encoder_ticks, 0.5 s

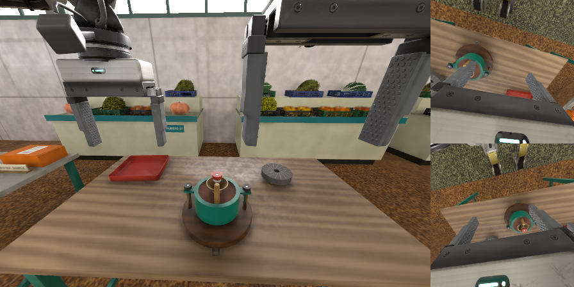R joints 156 30 -102 100 -30 102 -109, 264 -94 424, 0 0 -100, 0 100 0, 110. L joints 149 34 -116 95 -43 98 -127, 373 157 374, 0 0 -100, 0 100 0, 110. Torso joints 377. Base. Head 0 23. Camera 133 0 466, 92 0 -39, 0 -100 0
3826,2386,883,3187,1706,3211,804,110,3745,2433,725,3124,1561,3167,600,110,377,0,0,2048,2048,2310

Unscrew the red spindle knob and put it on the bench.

3828,2386,885,3188,1707,3211,806,110,3747,2435,726,3126,1562,3167,602,110,377,100,0,2047,2048,2310
